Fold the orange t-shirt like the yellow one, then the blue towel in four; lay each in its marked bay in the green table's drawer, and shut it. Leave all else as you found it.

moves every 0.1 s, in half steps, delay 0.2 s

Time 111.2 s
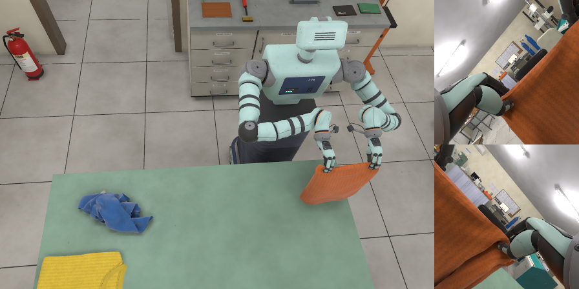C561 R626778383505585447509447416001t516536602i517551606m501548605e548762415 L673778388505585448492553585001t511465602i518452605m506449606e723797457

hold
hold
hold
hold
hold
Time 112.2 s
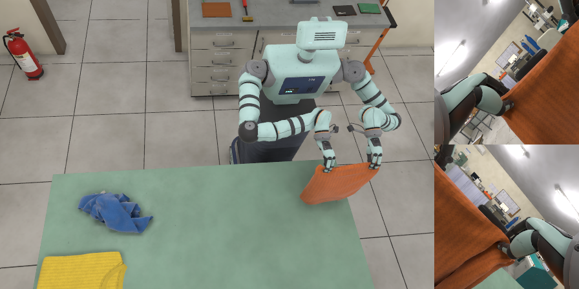C561 R626778383505585447509447416001t517536602i517551606m501548605e548762415 L673778388505585448492553585001t511465602i518452605m506449606e723797457

R491498469502500504500 L493498469502500498500
R490496463502500504500 L492498463
R490496457499500506500 L490496457500500498500
R488496455499502506500 L490496455502500498500
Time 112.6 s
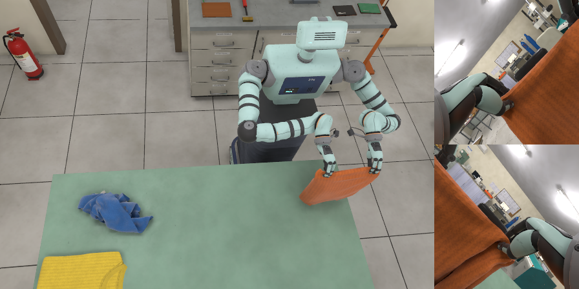C561 R625779376502586448511448415001t517536602i517551606m501548605e547762415 L672779380506586449492552585001t511465602i518452605m506449606e720796453

R489496451501502506500 L491496451
R489496449501500508500 L489498449500500498500
R487496447499500508500 L491498447502500498500
R487496445499500508500e504488500 L489498445
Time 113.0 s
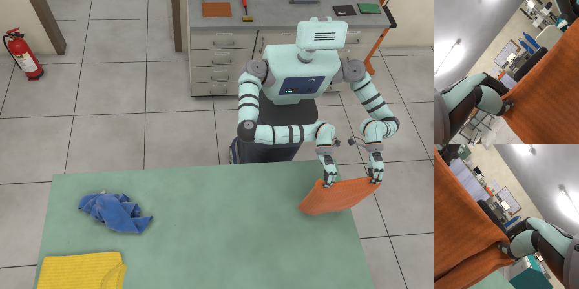C561 R623779364496586449513450414001t517536602i517551606m501548605e547761415 L670779369507586450493550586001t511465602i518452605m506449606e716793448

R487496445501500508500 L489496445500500498500
R487496447501500508500 L491496447500500498500
R487498450499500506500 L491498451500500498500
R489496453499500506500 L491498453500500498500
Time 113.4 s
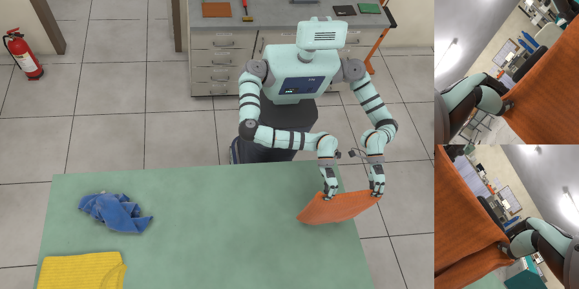C561 R621779351491586451516452414001t517536602i517551606m501548605e549759415 L668780356508587452493548587001t511465602i518452605m506449606e710789442

R490496457499500506500 L492496457
R492496463499500506500 L494496463500502500500
R491496467499500506500 L495496469502500498500
R492496475500500504500 L496496476
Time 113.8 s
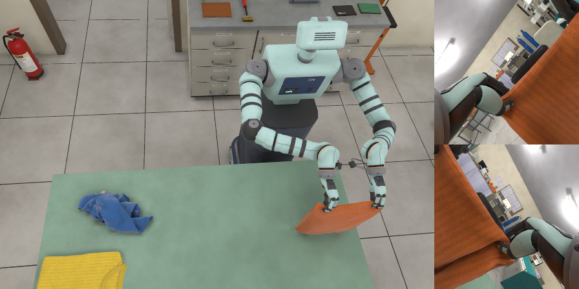C561 R619779341486586451518454413001t517536602i517551606m501548605e552758415 L666780345508588453494547588001t511465602i519452605m506449606e704786438

R493496487 L497496488
hold
hold
hold
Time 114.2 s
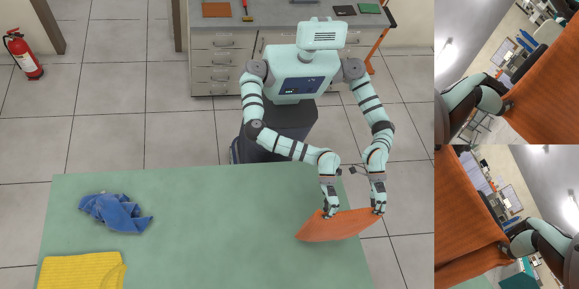C561 R618779337485586451519454413001t517536602i517551606m501548605e554758415 L666780342510588454494547588001t511465602i519452605m506449606e702784436

hold
hold
hold
hold
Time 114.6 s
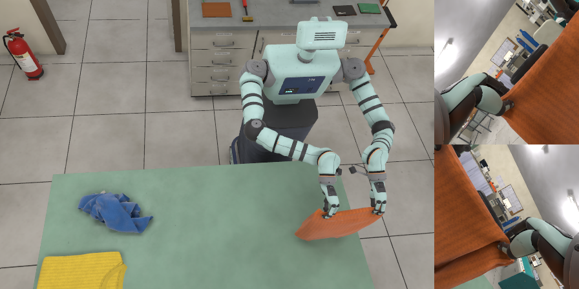C561 R618779337485586451519454413001t517536602i517551606m501548605e554758415 L666780342509588454494547588001t511465602i519452605m506449606e702784436

hold
Rt502531480
hold
hold
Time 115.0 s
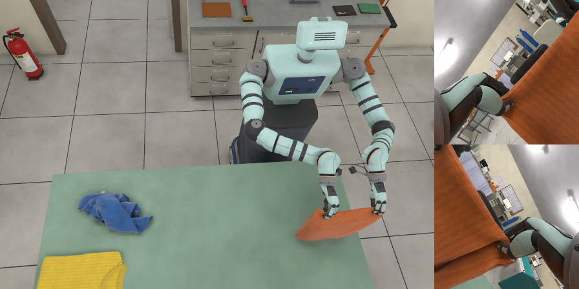C561 R618779337485586451519454413001t517536602i517551606m501548605e554758415 L666780342509588454494547588001t511465602i519452605m506449606e702784436

hold
hold
hold
hold
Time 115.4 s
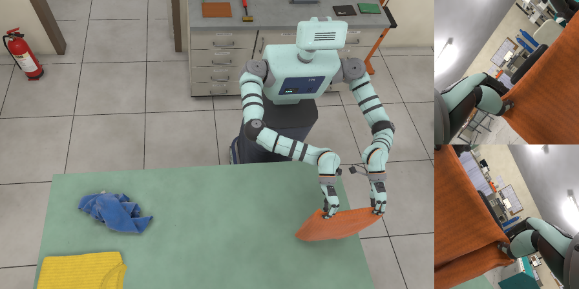C561 R618779337485586451519454413000t517536602i517551606m501548605e554758415 L666780342509588454494547588001t511465602i519452605m506449606e702784436

hold
hold
hold
hold
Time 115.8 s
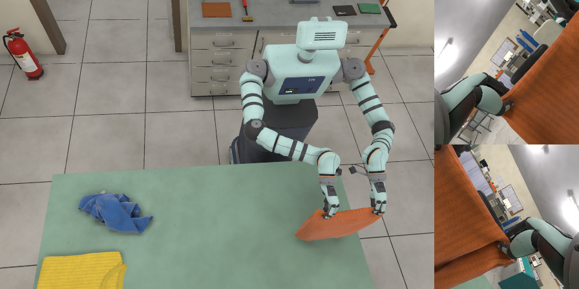C561 R618779337485586451519454413000t517536602i517551606m501548605e554758415 L666780342509588454494547588001t511465602i519452605m506449606e702784436

hold
hold
R498496504502496500500 L502496502500502500500
R498496504502490500500 L502496502500506500500
R498496504502486498500 L500498504500506500500
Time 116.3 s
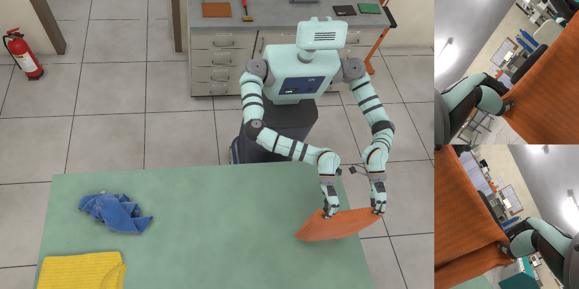C561 R618779337485586451520454413000t517536602i517551606m501548605e553758415 L666780342509588454494547588001t511465602i519452605m506449606e702784436

R496498504504482498500 L500498504500506500500
R496498504504480498500 L502498504500508500500
R496498502504478496500e478496502 L502498504500510500500
R496498502504476496500 L500498504500510500500
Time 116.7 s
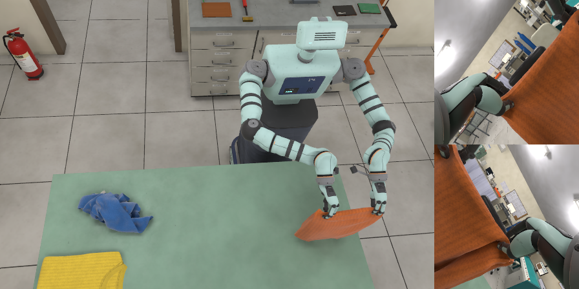C561 R618780337491587452530456415000t517536602i517551606m502547604e549758415 L666780341507588453499547588001t511465602i519452605m506449606e704784437

R498498504504476498500 L500496504500510500500
R496498504506476499500 L502498504500510500500
R496498504506476497500 L502498502500510500500
R498498502504478496500 L500498502500508500500m499516492
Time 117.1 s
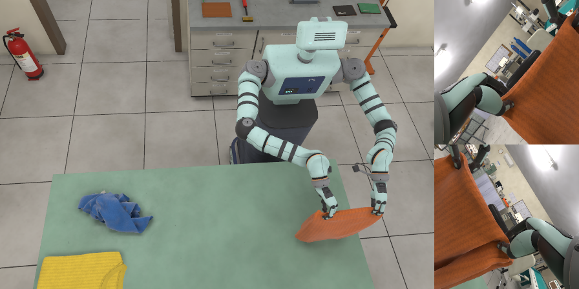C561 R618780337501589454544459420000t518537602i517551606m502546604e543758415 L666781342504588453506547588001t511465602i519452605m506449606e706784438

R498498502504480498500t500531480 L500498504500506500500
R496498504504484498500 L500496504502506502500
R498498504502488498500 L500496504502506500500
Ri499470484
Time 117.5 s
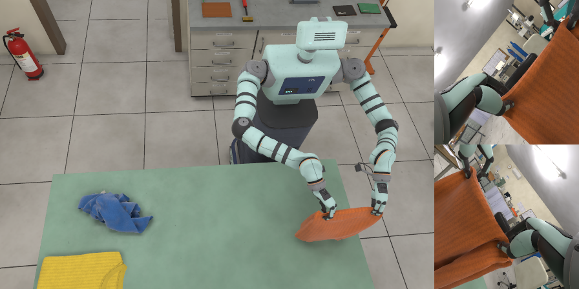C561 R618781337509591459555461426000t519537602i517551606m502546604e541758416 L666781342501588453511546588001t512465603i519453605m509450606e707784438

R500496504500498500500
hold
hold
R498496504 L500496502
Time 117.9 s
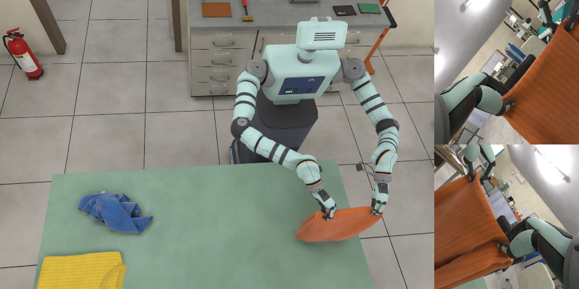C561 R618781337511591460558461429000t519537602i517551606m502546604e540758416 L666781342500589454512546588001t512465603i519453605m509450606e707783438

hold
hold
hold
hold
hold
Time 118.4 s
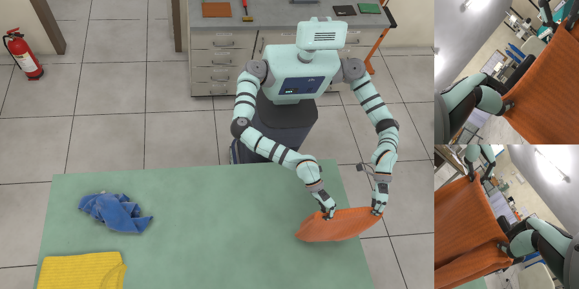C561 R618781337511591460558461429000t519537602i517551606m502546604e540758416 L666781341500589454512546588001t512465603i519453605m509450606e707783438

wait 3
R497502512500500498500 L499502514
R496506522500502498500 L498506524
R497510528500504498500 L497508526500498502500
R495512528500504498500 L497510528e513512511
R495514528498504498500 L497514530e515512513
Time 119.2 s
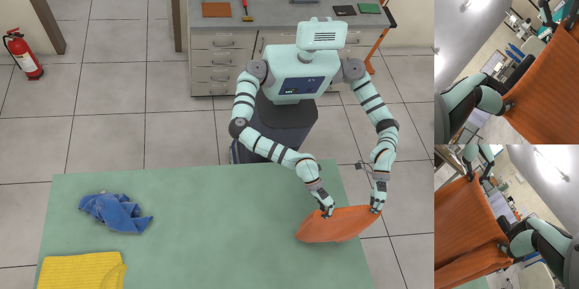C561 R617783340512591460557461428000t519537602i517551606m502546604e538760417 L665783345499589454511546588001t512465603i519453605m509450606e709786440

R497514532498506496500 L497514530500498500500
R495516534 L497514532
R495518534500504498500 L497516534498498500500
R497520534500504498500 L497518536
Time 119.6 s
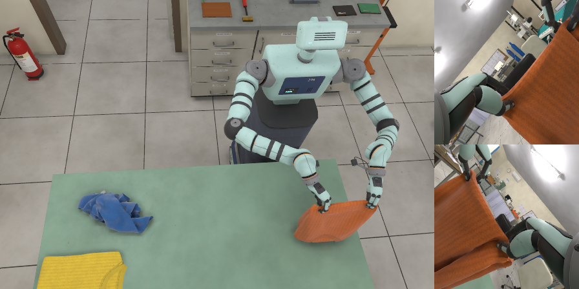C561 R616787347512590458553459426000t519537602i517551606m502546604e533763418 L665787351500589454510546588001t512465603i519453605m509450606e712789443

R497520536498502498500 L496520538500500502500
R494522538498502498500e483514506 L498522538500500502500
R494524540 L496524538
R496526542500502498500 L496524540498498500500
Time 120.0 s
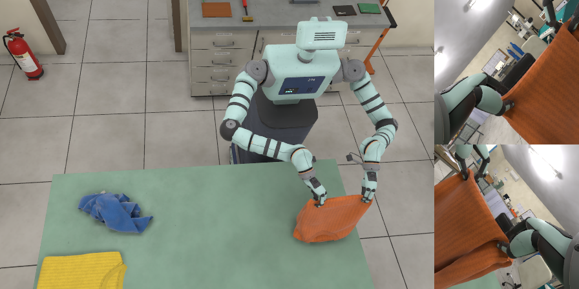C561 R616792354513589457550457425000t519537602i517551606m502546604e529766419 L664792359499588452509547588001t512465603i519453605m509450606e715795448

R496526540498504496500 L496526540
R496528540 L496528540
R494530542498502498500 L496530542498500502500
R494530544498504498500 L496532542
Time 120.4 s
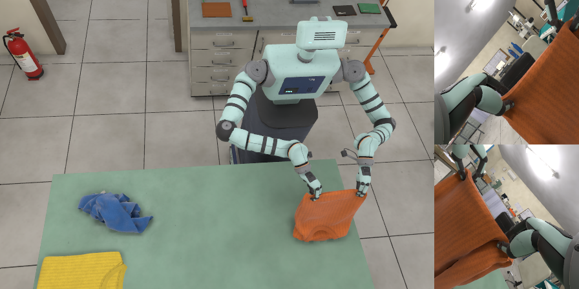C561 R615799363514589456548455425000t519537602i517551606m502546604e526772421 L663799367500587451508548587001t512465603i519453605m509450606e717801454

R496532544498504498500 L496532542498498500500
R496534542498504498500 L498532544498498500500
R496534542498502498500e493530509 L496534544e511524533
R496536542498502498500e493532511 L496536542498498500500e509522533
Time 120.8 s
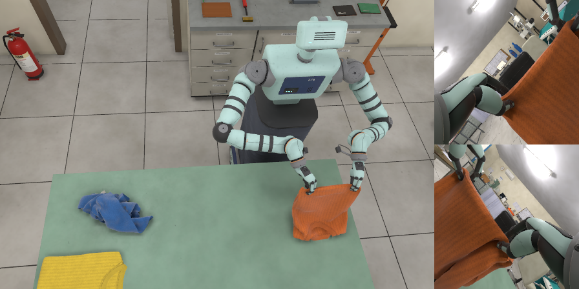C561 R614806372515588454545453424000t519537602i517551606m502546604e523780423 L663806377500586449507550586001t512465602i519453605m509450606e719808462

R496536542498504496500e493538513 L496536540498498502500e506526537
R496536542496504496500e494540516 L496536540498500502500
R494538542 L496538542498500500500
R494540542498502498500 L496538542498498500500
